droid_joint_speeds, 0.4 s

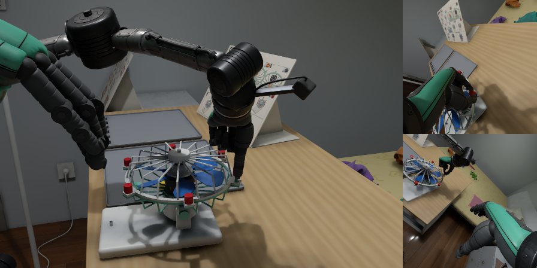R joints 106 79 -50 126 -80 90 -154, 420 -239 322, 0 0 -100, 91 42 0, 96, tips 15 -12 123, 21 106 124, 4 106 125, -13 107 122, -28 104 102. L joints 118 5 -110 54 86 -109 129, 628 103 152, -2 -2 -100, -5 -100 2, 2, tips 17 -34 124, 16 -58 125, 6 -45 63, -10 -43 56, -22 -42 51. Torso joints 159. Base. Camera 574 -510 442, -2 94 -34, 100 2 -1

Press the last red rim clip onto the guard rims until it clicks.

[0.00, 0.00, 0.00, 0.00, 0.00, 0.00, 0.00, 0.00, 0.000, 0.000, 0.000, 0.000, 0.000, 0.000, 0.000, 0.000, 0.000, 0.000, 0.000, 0.000, 0.000, 0.000, 0.000, -0.02, 0.00, 0.00, 0.00, -0.01, 0.01, 0.00, 0.99, 0.000, 0.000, 0.000, 0.000, 0.000, 0.000, 0.000, 0.000, 0.000, 0.000, 0.000, 0.000, 0.000, 0.000, 0.000, 0.000, 0.000, 0.000, 0.000]
